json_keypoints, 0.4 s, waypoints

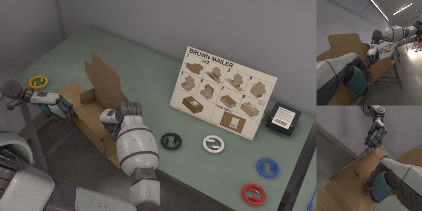R 638 -105 824, 20 -2 -98, 10 99 0, 0, tips 22 41 152, 30 58 153, 7 59 152. L 552 98 858, 6 -57 -82, -57 66 -50, 15, tips 21 -40 153, 30 -76 155, 6 -75 154. Base. Camera -149 -772 2053, 60 34 -72, 53 -85 3
{"right": {"points": [614.2, -102.3, 941.4, 637.3, -115.1, 823.9, 639.3, -95.2, 823.9], "thumb": [22.4, 41.0, 152.0], "index": [29.9, 57.6, 153.2], "middle": [6.8, 59.0, 151.8]}, "left": {"points": [543.8, 166.2, 956.0, 541.6, 109.5, 848.8, 561.5, 86.4, 866.4], "thumb": [21.3, -40.0, 153.0], "index": [30.4, -75.8, 155.0], "middle": [5.9, -75.3, 154.3]}, "base": [0.0, 0.0, 0.000]}

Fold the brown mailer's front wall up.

{"right": {"points": [614.5, -102.8, 937.5, 636.6, -115.2, 819.8, 638.7, -95.3, 819.8], "thumb": [32.8, 72.5, 139.7], "index": [28.0, 32.6, 139.0], "middle": [6.9, 53.9, 149.3]}, "left": {"points": [551.0, 199.3, 959.1, 548.8, 142.6, 851.8, 569.0, 119.2, 869.8], "thumb": [21.4, -40.0, 153.1], "index": [29.5, -75.5, 154.2], "middle": [5.9, -76.1, 155.4]}}
